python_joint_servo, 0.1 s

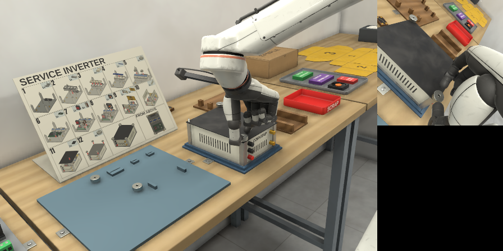R joints -25 4 116 -65 92 94, 499 48 84, 1 -3 -100, 14 -99 3, 18, tips 23 39 155, 25 94 157, 9 63 99, -14 58 87, -31 57 79. Torso joints 425. Base. Camera 59 753 512, 60 -68 -42, -77 -64 -7
arm.servo_j([-0.435, 0.061, 2.020, -1.142, 1.608, 1.639])
arm.gripper.move(0.018)
arm.move_thumb(0.023, 0.039, 0.155)
arm.move_index(0.025, 0.094, 0.157)
arm.move_middle(0.009, 0.063, 0.099)
arm.move_ring(-0.014, 0.058, 0.087)
arm.move_little(-0.031, 0.057, 0.079)
torso.move(0.425)
base.move(0.000, 0.000, 0.000)

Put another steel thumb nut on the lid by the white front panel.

arm.servo_j([-0.435, 0.062, 2.017, -1.142, 1.610, 1.637])
arm.move_index(0.025, 0.095, 0.157)
arm.move_middle(0.009, 0.062, 0.104)
arm.move_ring(-0.014, 0.058, 0.091)
arm.move_little(-0.031, 0.056, 0.081)
